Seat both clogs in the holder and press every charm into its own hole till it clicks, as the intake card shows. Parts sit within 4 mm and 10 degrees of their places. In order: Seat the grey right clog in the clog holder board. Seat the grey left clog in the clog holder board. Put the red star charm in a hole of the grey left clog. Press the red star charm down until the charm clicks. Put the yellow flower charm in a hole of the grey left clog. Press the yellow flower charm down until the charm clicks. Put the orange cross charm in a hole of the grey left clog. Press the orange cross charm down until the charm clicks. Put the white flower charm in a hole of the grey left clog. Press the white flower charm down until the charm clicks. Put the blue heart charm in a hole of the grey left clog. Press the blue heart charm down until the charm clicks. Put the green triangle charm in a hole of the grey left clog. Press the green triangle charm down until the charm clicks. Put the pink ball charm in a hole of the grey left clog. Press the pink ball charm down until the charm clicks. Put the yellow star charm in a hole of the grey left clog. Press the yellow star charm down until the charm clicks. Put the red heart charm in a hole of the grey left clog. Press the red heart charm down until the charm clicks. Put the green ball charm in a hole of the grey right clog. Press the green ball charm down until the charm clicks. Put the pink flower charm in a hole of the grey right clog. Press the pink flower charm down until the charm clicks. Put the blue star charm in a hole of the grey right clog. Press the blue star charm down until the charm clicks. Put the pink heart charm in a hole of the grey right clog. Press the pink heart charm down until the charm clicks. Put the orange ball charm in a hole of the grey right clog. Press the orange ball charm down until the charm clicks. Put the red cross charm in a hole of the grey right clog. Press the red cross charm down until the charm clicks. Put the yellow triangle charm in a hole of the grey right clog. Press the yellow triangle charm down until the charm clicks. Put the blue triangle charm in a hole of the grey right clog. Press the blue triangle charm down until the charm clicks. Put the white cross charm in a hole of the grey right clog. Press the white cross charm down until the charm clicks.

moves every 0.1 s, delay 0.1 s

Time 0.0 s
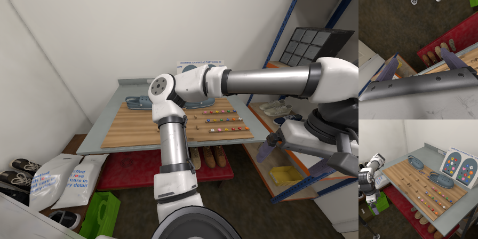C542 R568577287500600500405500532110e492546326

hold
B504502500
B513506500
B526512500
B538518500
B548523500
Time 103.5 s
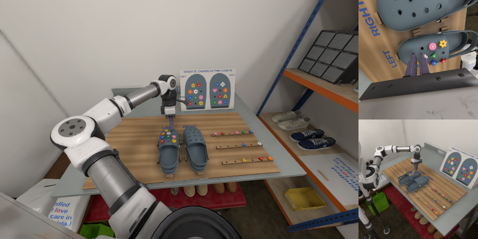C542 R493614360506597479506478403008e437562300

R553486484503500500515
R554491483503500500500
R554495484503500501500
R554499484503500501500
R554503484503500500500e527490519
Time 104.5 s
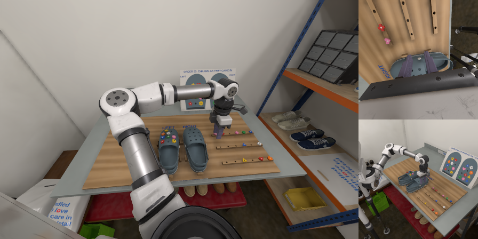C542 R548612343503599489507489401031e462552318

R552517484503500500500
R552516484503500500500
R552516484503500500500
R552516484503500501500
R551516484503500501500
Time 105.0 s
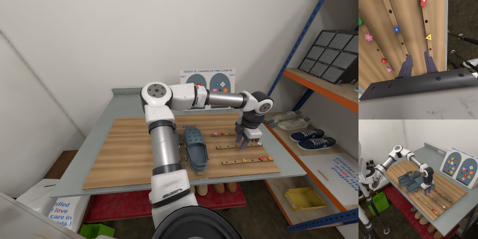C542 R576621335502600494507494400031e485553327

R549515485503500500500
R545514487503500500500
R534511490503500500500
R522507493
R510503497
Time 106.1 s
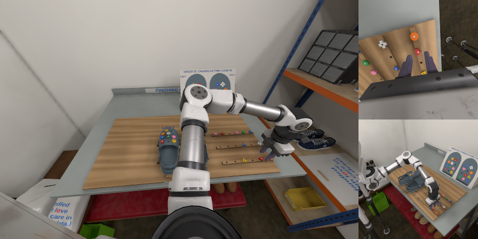C542 R602629326501600500507500400031e513556330

R500520500
R500512500
hold
hold
R500500500
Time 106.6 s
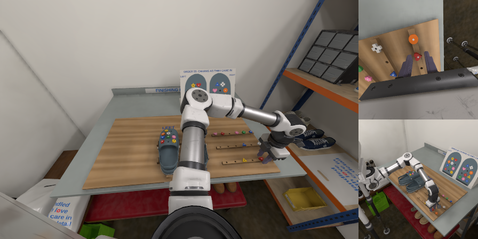C542 R602636326501600500507500400031e514559331

R500501500500499500469
hold
R500500500500500500500
hold
hold
hold
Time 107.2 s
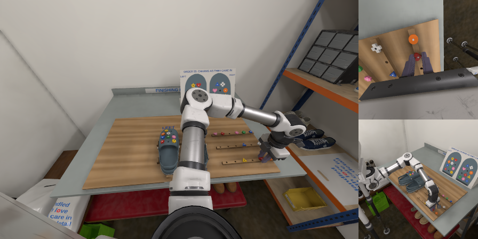C542 R602637326501600500508500400018e514559331

R500497500
R500491500
R492486503499500500500
R479483508
R465481512498500500500
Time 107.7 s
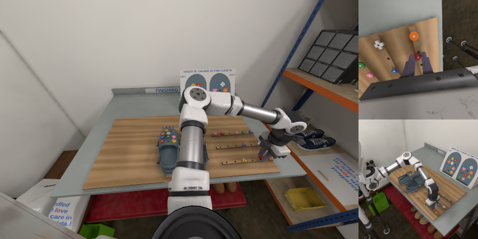C542 R600632327501600499508499400018e512558331

R457479514497500501500
R454479516496500501500
R453481516496500501500
R452483516496500501500
R451484516497500501500
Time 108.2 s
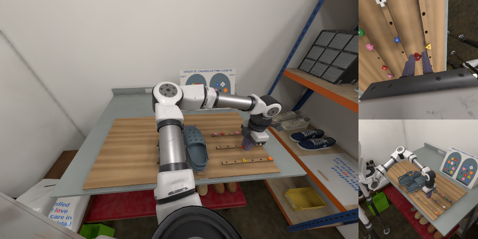C542 R577622335500600494508494400018e491553329

R451485516497500501500e458511491
R451487517497500501500e459514490
R451489518496500501500e462509487
R450490517496500501500e466501484
R450492517497500501500e467502483
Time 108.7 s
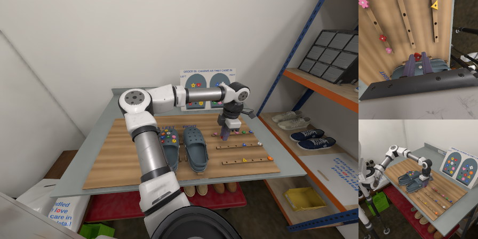C542 R552615344500599488508488401018e468556322

R449494517497500501500
R449496517497500501500
R450497517497500501500e476497482
R450499517497500501500e479495482
R449500518497500501500e481499484
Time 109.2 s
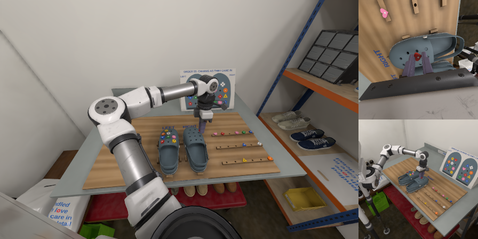C542 R525612353499599483508483402018e453557313

R449502518497500501500
R449504517497500501500
R451505516497500501500
R455506515497500501500
R463505513498500502500
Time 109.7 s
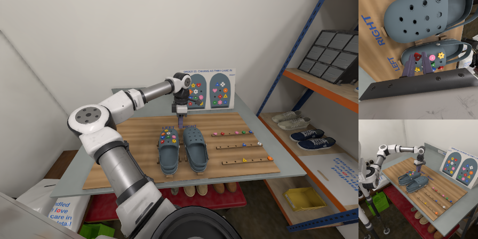C542 R499614362498597477508477403018e444559306

R474504509499500501500
R486502505
R494501502
hold
hold
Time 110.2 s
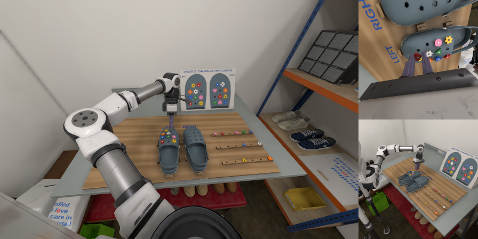C542 R489615365497597476508476403018e441560305

hold
hold
R500510497
R500519495499500499500
R500520495
R500513497
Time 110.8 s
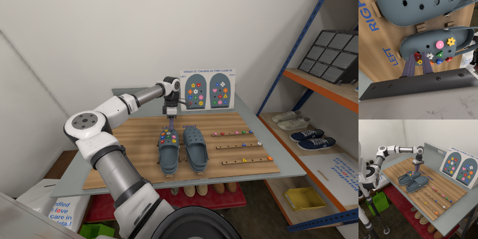C542 R489620364498597475508475403018e440562304

R500507498
R500503500500500500510
R500501501500500500507
hold
R500500500
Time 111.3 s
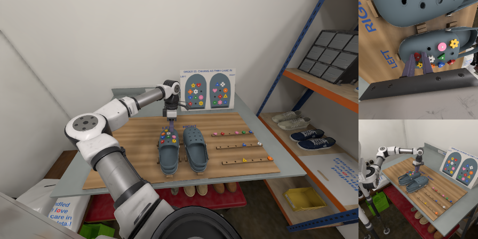C542 R489623363498597475508475403018e440564304

hold
hold
hold
R500496500
R500493501
R500494502
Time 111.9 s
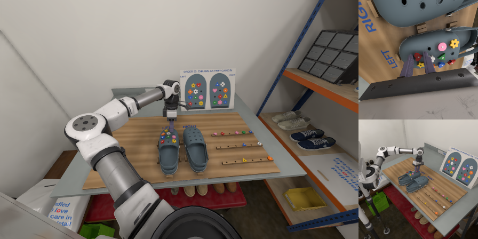C542 R489623363498597475508475403025e440564304

hold
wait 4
R500500500500500500475
hold
hold
hold
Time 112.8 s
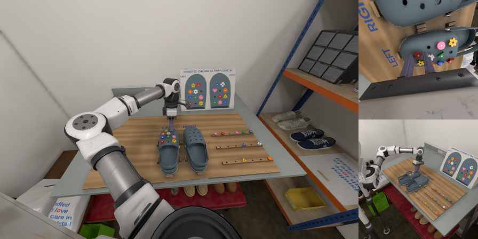C542 R489621364498597475508475403017e440563304

hold
hold
R500502499
R500506498500500501500
R499510497
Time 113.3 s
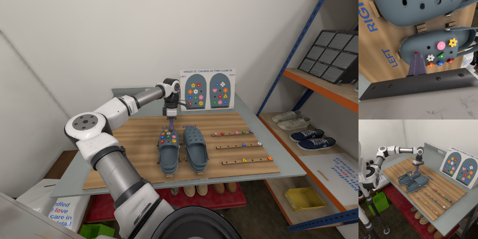C542 R489622364498597475508475403000e440563304

R499512496500501501500
R499514496
hold
hold
R500503499
R503493502499500500510
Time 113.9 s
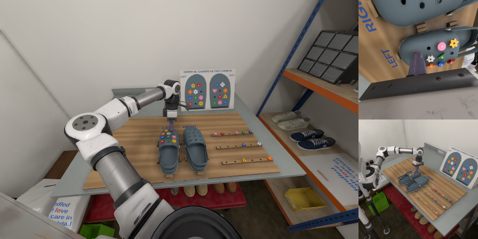C542 R489623364496597476508476403000e440564305

R517486503501500500500
R532483503502500500522
R545486504503500499500
R551489505503500499514
R553492504504500499500
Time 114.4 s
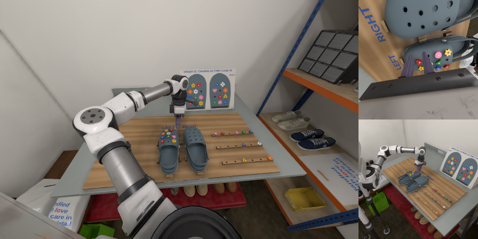C542 R501617365497597478508478403022e445561309

R553494503504500500500
R554498504503500499500
R554501504503500499500
R553505504504500499500
R553507504504500499500
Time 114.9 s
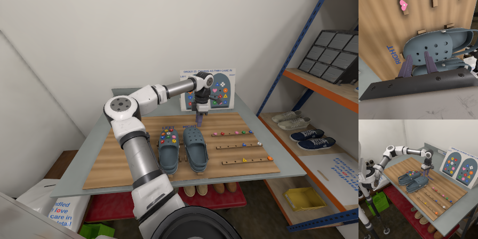C542 R529615367498599483508483402031e461559319

R553510504504500499500
R553512504504500499500
R552512504504500499500
R552512504504500499500
R552512503504500499500
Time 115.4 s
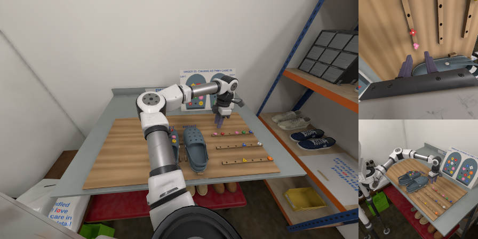C542 R556619369499599490508490401031e480561328

R553512504504500499500
R552512504504500499500
R551513504504500499500
R549512503503500499500
R543510503503500500500
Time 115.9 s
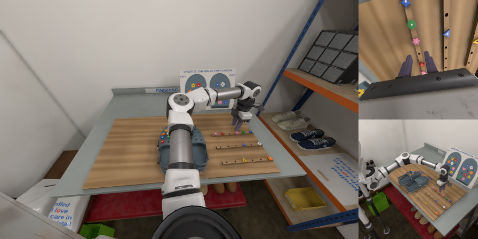C542 R584626370500600496508496400031e503565333

R532507502503500500500
R521504501
R510502501501500499500
hold
hold
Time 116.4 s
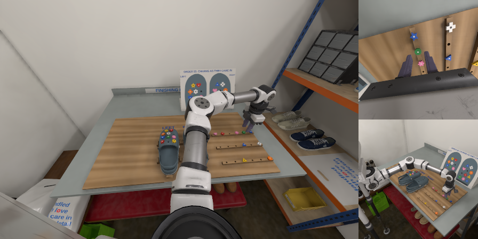C542 R599629371500600499508499400031e517568333

hold
hold
R500511500
R499521500
R499521500
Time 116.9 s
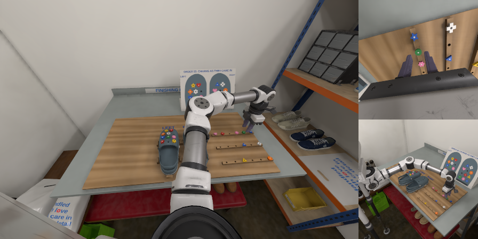C542 R599631371501600499508499400031e517569333

R500512501
R500505500
hold
hold
hold
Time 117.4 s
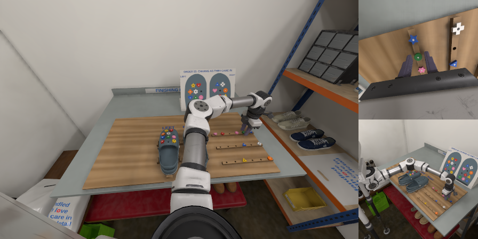C542 R598637371501600499508499400031e517572333

R500499500500500500469
hold
hold
hold
hold
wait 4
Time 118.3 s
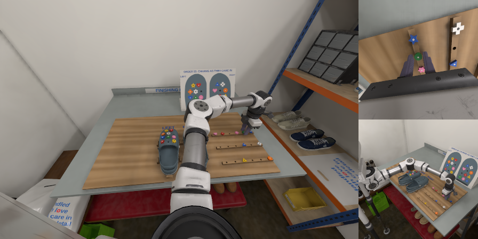C542 R598637371501600499508499400020e517572333

hold
R500497500
R500492500
R491486498500500498500
R476482493500500496500
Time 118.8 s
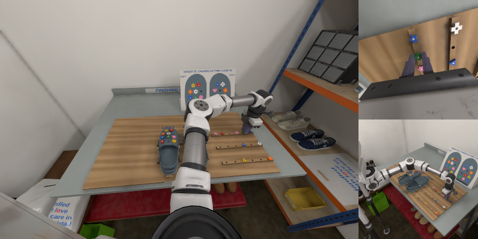C542 R598635371501600499508499400019e517571333

R462479488499500495500
R455477485498500495500
R452477484498501494500
R450478483498501494500
R449480483498501494500
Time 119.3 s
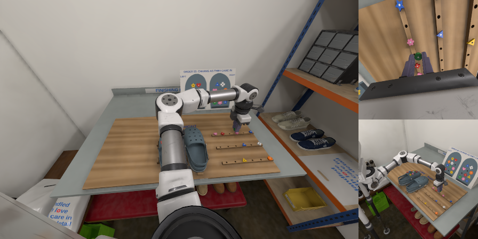C542 R577623365511599499507498400019e491564332

R449482483498500494500
R448484482497500493500
R447486482497501493500
R446488483498501494500
R447490483498501494500
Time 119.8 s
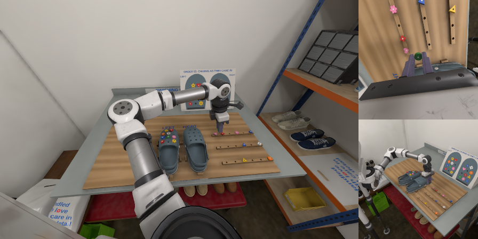C542 R550615356522597496506495400019e460563320

R447493482498501494500
R446496482498501493500
R447498483498501494500
R450499484498500494500
R459500486499500496500
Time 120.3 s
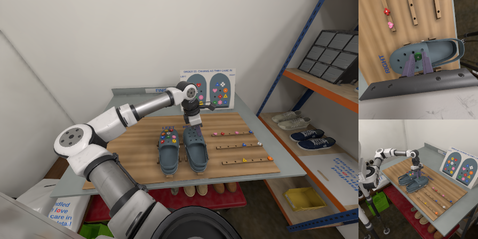C542 R522612347533594494503492400019e434570299

R471501490499500497500
R483502494499501498500
hold
R499500500
hold
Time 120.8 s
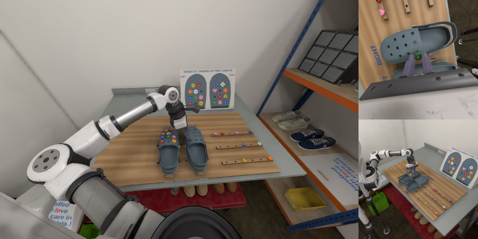C542 R511612343537593492503491400019e426575287

hold
hold
R503509501
R506517502500499501500
R507518501
R505513500
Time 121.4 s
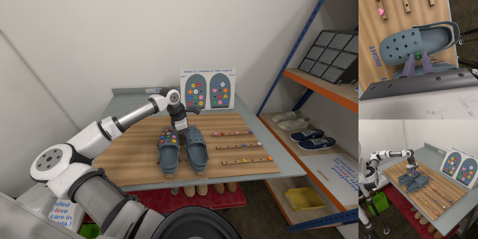C542 R513616344537593492503491400019e426576288

R502508499
R500504500500500500510
R500501500500500500506
hold
hold
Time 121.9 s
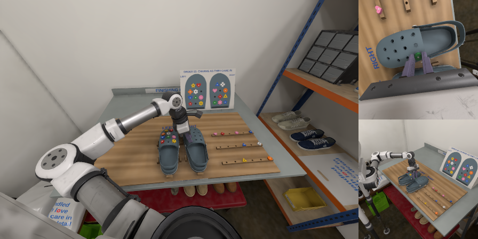C542 R514619344536593493504491400019e426577289

R499500500
R498496500
R497492500
hold
R499498501
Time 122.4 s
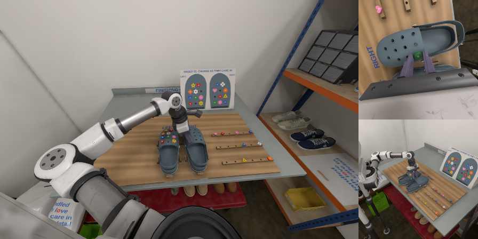C542 R513618344536593493504491400025e426577288

hold
R500500500
R500500500500500500475
hold
R500500500
hold
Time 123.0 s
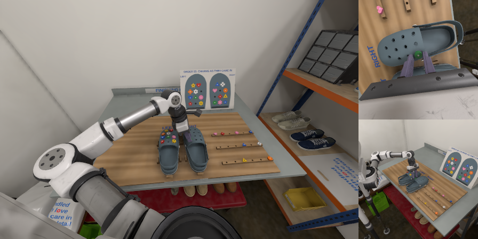C542 R513617344536593493504491400018e426577288

hold
hold
hold
R502503500
R504507499
R505511499
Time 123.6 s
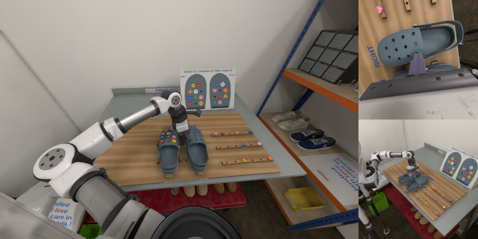C542 R513618344536593493504491400000e426577288

R505513498
R505513499
hold
hold
R500503500
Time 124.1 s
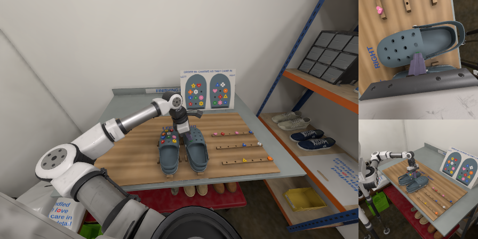C542 R514619344537593494504492400000e427578289

R499492501499500500518
R508482505500500502500
R522476509501500504531
R536479513501500506500
R543486516501500506500
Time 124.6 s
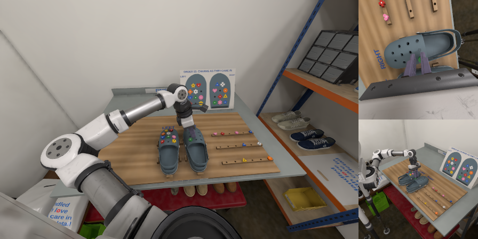C542 R520612346533594493504492400020e430572293

R546496518502499506500
R547505517502499506500
R547512517502499506500
R546517517501500506500
R545518517501500507500
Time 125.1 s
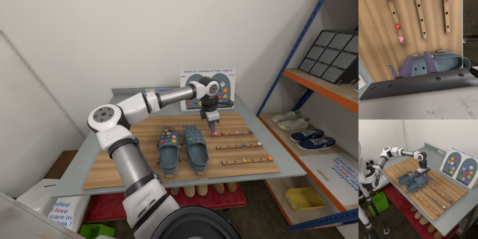C542 R544613355522597496506494400031e450563313

R545518516502500507500
R545518516502499506500
R545518516502499506500
R545518517502499506500
R544518516502500506500
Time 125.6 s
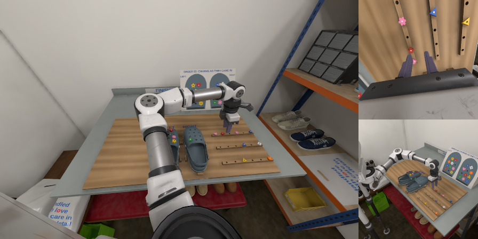C542 R568622363510599497507497400031e476562328

R541517515502500506500
R537515514501500505500
R528511511501500503500
R517507507501500502500
R508503503
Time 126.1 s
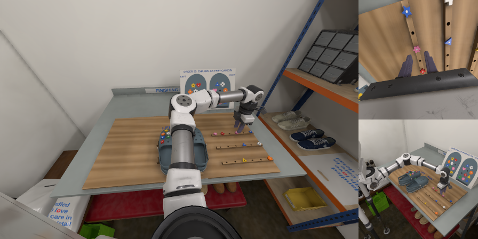C542 R586629370502600499508499400031e502566333

hold
hold
hold
hold
R500510500
R500520500
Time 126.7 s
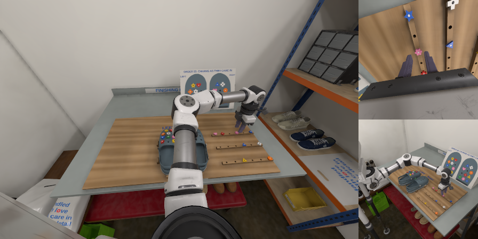C542 R587630371501600500508499400031e505566333

R500520499500500501500
R501512499
hold
hold
R499500501
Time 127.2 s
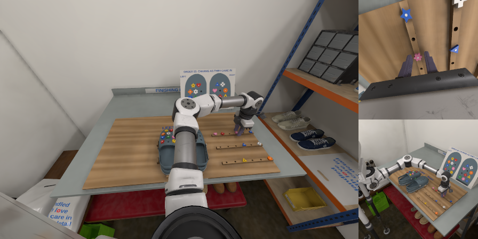C542 R588637370501600500508500400031e506570334

R499500501500500500469
hold
hold
hold
hold
hold
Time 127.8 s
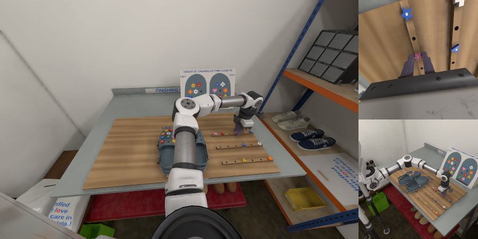C542 R587637371501600500508500400021e506570334

R500497500
R500492500
R493486497
R480483492499500500500
R467481487498500499500
